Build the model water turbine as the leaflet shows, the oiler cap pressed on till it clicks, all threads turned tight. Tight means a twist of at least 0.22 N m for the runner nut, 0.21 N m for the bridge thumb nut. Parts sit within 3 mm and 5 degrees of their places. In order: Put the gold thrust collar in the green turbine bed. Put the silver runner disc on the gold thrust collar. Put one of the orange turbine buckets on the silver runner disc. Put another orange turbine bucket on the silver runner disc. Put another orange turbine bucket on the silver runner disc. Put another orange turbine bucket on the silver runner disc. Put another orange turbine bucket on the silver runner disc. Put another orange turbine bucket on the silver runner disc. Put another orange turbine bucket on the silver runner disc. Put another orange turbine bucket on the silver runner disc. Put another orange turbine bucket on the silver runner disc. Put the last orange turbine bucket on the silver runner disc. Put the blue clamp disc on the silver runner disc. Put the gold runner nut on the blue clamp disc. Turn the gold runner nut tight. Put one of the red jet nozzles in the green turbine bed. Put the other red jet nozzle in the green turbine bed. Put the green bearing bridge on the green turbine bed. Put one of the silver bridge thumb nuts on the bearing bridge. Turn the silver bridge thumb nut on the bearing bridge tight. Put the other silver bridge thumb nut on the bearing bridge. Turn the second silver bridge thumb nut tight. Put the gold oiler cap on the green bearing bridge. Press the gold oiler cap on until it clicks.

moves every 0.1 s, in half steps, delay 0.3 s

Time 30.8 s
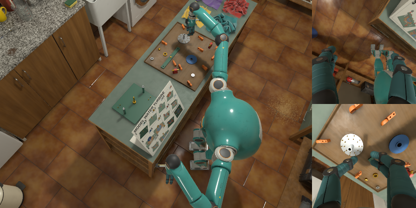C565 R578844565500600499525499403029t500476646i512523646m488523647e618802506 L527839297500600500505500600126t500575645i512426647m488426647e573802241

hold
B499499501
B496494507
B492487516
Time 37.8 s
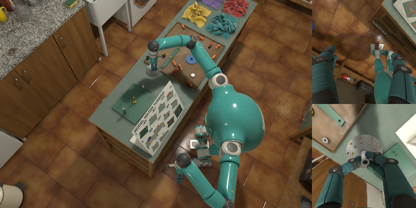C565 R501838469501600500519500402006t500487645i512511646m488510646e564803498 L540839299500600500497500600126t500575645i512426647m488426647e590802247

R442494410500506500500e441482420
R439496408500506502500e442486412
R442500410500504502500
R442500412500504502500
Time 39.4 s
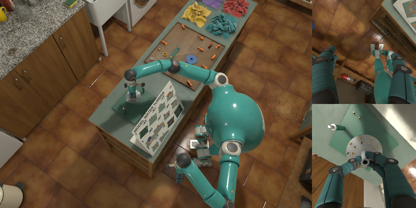C565 R470843422501600500511500401006t500487645i512511646m488510646e536802451 L540839298500600500497500600126t500575645i512426647m488426647e590802247

R501510506496510499500
R501514504496506499500
R500520500
R502538500
R500556502
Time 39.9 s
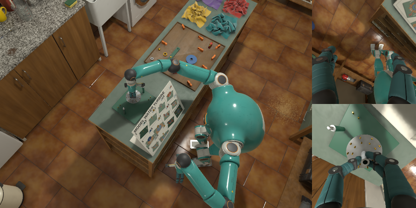C565 R470845423501600498506498400006t500487645i512511646m488510646e536803453 L541839299500600500497500600126t500575645i512426647m488426647e590802247

R498562502
R500558500
R500546500
R500532500
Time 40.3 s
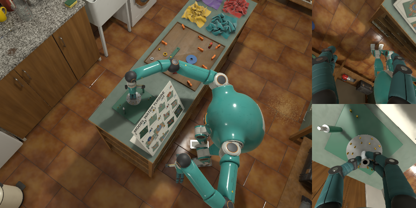C565 R470855423501600498506498400006t500488645i512511646m488510646e536809457 L541839299500600500497500600126t500575645i512426647m488426647e590802247

R500516500
hold
hold
hold
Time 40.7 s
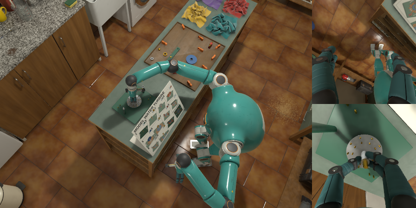C565 R470864423501600498506498400006t500488645i512511646m488510646e536812459 L541839299500600500497500600126t500575645i512426647m488426647e590802247

hold
Rt500510496i500491497m500492497
R500500500t500499500i500499500m500499500
Rt500498500i500501500m500501500
R500496500t500498500i500503500m500503500
R500486500t500497500i500504500m500504500
R500476500t500493500i500508500m500508500
R500480500t500494500i500507500m500508500
Rm500505500
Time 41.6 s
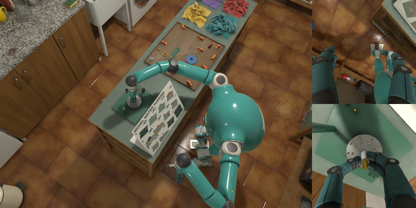C565 R470863423501600498506498400013t500484645i512514647m488514647e536812459 L540839299500600500497500600126t500575645i512426647m488426647e590802247

hold
hold
R500480500t500496500i500503500m500504500
R505456503
R517440516500490502500t500497500m500503500
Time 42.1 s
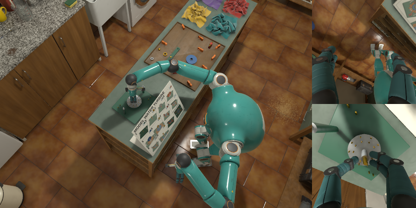C565 R470860423501600498506498400025t500478645i512521647m488521647e536811458 L541839299500600500497500600126t500575645i512426647m488426647e590802247

R532438536500478502500
R549450557500466500500
R564470571500456500500
R569488578500452500500
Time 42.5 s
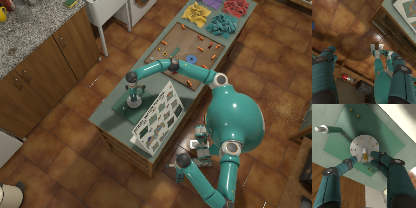C565 R473851426501600498512498401032t500475645i512523647m488524647e538805463 L541839298500600500497500600126t500575645i512426647m488426647e590802247

R571498578502452498500
R570508576502452498500
R568516576500452500500
R568522576500452500500
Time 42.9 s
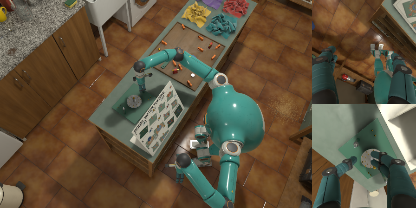C565 R486845441500600498543498410032t500475645i512524647m488524647e549804483 L541839299500600500497500600126t500575645i512426647m488426647e590802247

R569522578502452498500
R568520576500452498500
R568520574500452500500
R568522576500452500500
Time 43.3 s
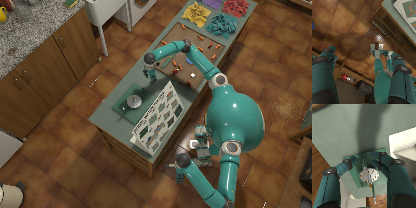C565 R502848458501600499573499432032t500475645i512524647m488524647e565806499 L541839299500600500497500600126t500575645i512426647m488426647e590802247

R568520576500452500500
R569520578500452500500
R568520576502452500500
R568520576502452500500
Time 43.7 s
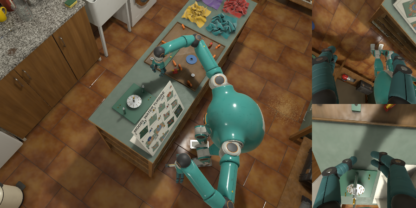C565 R517853475501600499593499462032t500475645i512524647m488524647e585805510 L541839299500600500497500600126t500575645i512426647m488426647e590802247

R568520574500452500500
R566522575500454500500e585490503
R564520571500456500500e577496500
R554520560500462500500
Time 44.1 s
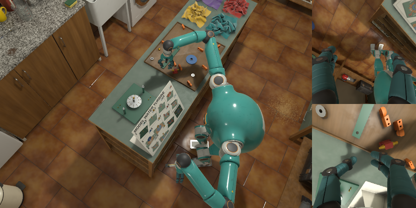C565 R532857492501600500600499498032t500475645i512524647m488524647e606802514 L541839299500600500497500600126t500575645i512426647m488426647e590802247

R542520546500470500500
R527520530502480498500
R513518516502490500500
R505512505500496500500
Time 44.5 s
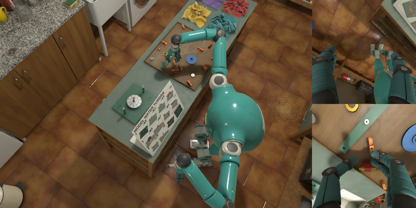C565 R545862507501600500596500528032t500475645i512524647m488524647e620801513 L541839299500600500497500600126t500575645i512426647m488426647e590802247

hold
R500500500
hold
hold
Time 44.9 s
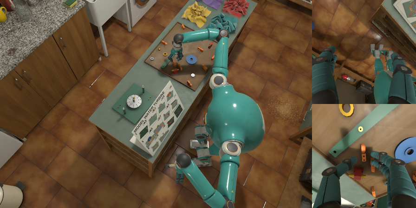C565 R548865510501600500594499535032t500475645i512524647m488524647e622800513 L541839299500600500497500600126t500575645i512426647m488426647e590802247

R498514500t500504500i500494500m500495500
R498530500
R498536500t500504500i500494500m500495500
R498534500t500504500i500494500m500494500
R498526500t500504500i500494500m500495500
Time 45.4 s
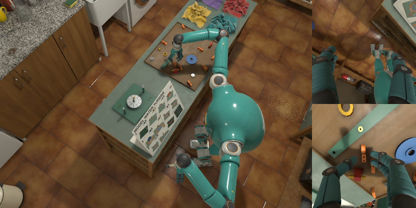C565 R548868510501600500594499535026t500477645i512520647m488521647e621800513 L541839299500600500497500600126t500575645i512426647m488426647e590802247

R500516500t500504501i500494500m500494500
R500508500t500504501i500494500m500494500
R500504500t500505500i500494500m500494500
Rt500506500i500494500m500494500
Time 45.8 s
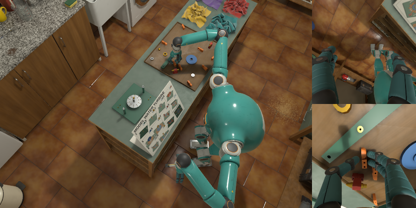C565 R547874510501600500594499535015t500482645i512513647m488515647e620800513 L541839299500600500497500600126t500575645i512426647m488426647e590802247

Rt500502499i500498499m500498499
Rt500508497i500494497m500495497
Rt500514493i500490494m500490495
R500498500t500517492i500487494m500488495
R500478498m500488495
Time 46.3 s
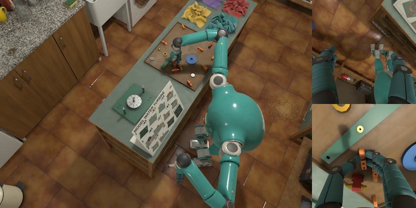C565 R547874510501600500594499535008t500485646i512510647m488511647e620800513 L541839299500600500497500600126t500575645i512426647m488426647e590802247

R497456496502502500500
R483436484502504500500
R467426469500506500500
R450440451500510500500
